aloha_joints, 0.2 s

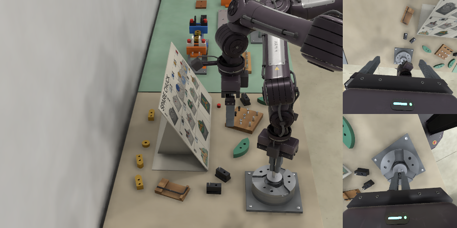R joints 83 4 -111 95 -69 -9 118, 363 39 110, 0 0 -100, -89 46 0, 7. L joints 123 19 -116 92 -75 30 159, 506 82 368, 0 0 -100, 0 -100 0, 110. Torso joints 894. Base. Camera 526 1139 1161, 10 -79 -61, -99 -9 -5
[2.149, 0.336, -2.021, 1.603, -1.314, 0.531, 2.784, 1.00, 1.445, 0.069, -1.944, 1.652, -1.201, -0.160, 2.055, 0.06, 0.894, 0.000, 0.000, 0.000]

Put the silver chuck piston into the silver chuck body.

[2.149, 0.336, -2.021, 1.604, -1.314, 0.531, 2.784, 1.00, 1.436, 0.066, -1.950, 1.641, -1.193, -0.165, 2.047, 0.00, 0.894, 0.000, 0.000, 0.000]
